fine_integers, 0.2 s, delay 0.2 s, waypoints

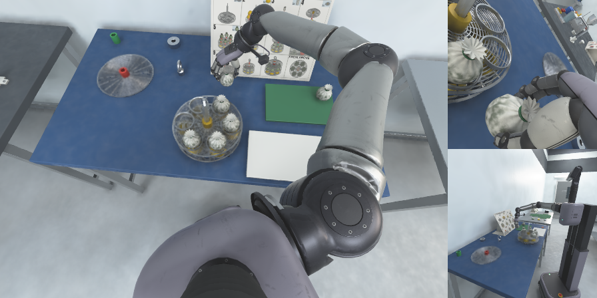R 547 -231 132, 0 0 -100, 30 95 0, 41, tips 13 11 105, 20 65 106, 5 65 105, -9 36 47. Base. Head -24 67. Camera 105 -26 644, 36 -16 -92, -41 -91 0
54747,-23099,13178,4822,31021,-68,4143,1265,1118,10462,2019,6508,10559,543,6535,10505,-904,3569,4724,0,0,0,-4178,11706

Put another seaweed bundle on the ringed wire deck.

51836,-12257,14650,2758,31270,-45,2684,1315,2151,10353,1989,6029,10513,521,5953,10388,-806,3433,4784,7,5,2,-4172,11702
